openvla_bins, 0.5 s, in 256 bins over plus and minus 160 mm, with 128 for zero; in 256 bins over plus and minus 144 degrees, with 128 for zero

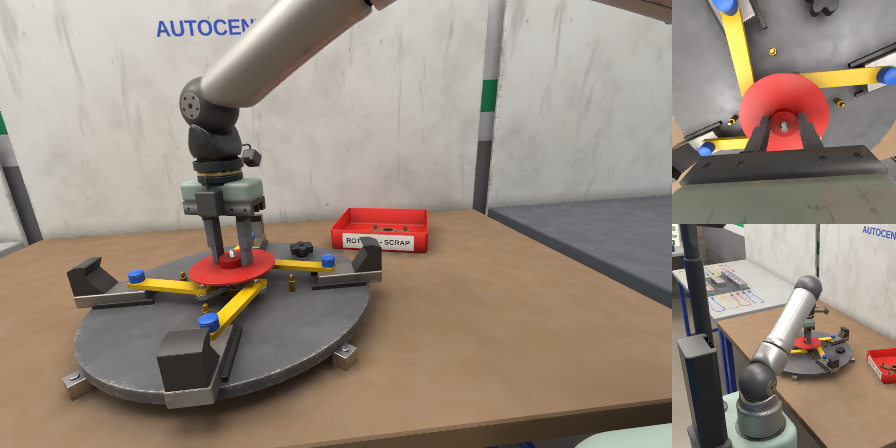R -164 51 518, 4 95 30, 97 3 -24, 39. Camera 287, -5 -95 -30

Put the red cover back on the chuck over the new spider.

128 132 129 128 128 128 67
